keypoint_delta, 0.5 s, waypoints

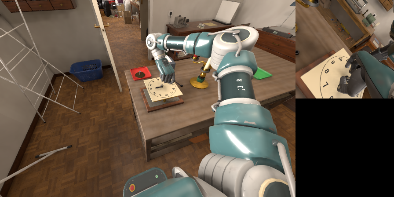R 107 390 453, -2 100 -4, 59 -2 -80, 15, tips 18 25 107, 17 68 108, 6 43 74, -10 40 66, -22 39 59. Base. Head -20 50. Camera 1356, 0 77 64, 100 0 0

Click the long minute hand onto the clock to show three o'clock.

R535502528488499488522500520t500499500i500501501m500500500r500500500l501501499 B500500500
